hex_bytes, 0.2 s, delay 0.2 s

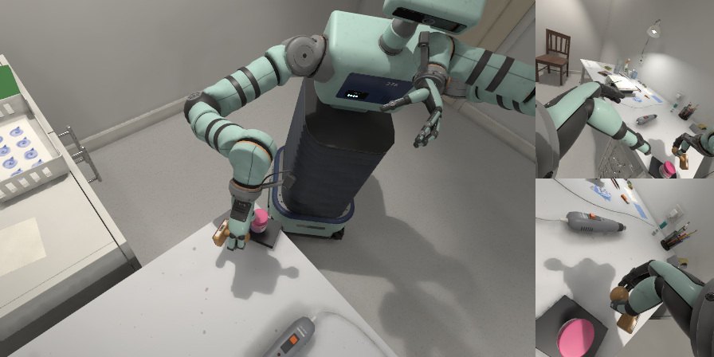R 29 629 288, 11 99 8, -34 11 -93, 23, tips 13 22 104, 18 58 105, 3 58 105. L 322 403 445, -78 42 -46, -50 2 87, 81, tips 13 10 103, 18 -89 104, 3 -89 105. Camera 719, 11 81 58, 99 -13 0

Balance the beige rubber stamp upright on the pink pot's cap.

81D7F675976C9AC855E4A800800800800800800800800800800800800800800800000800800800800800800800800800
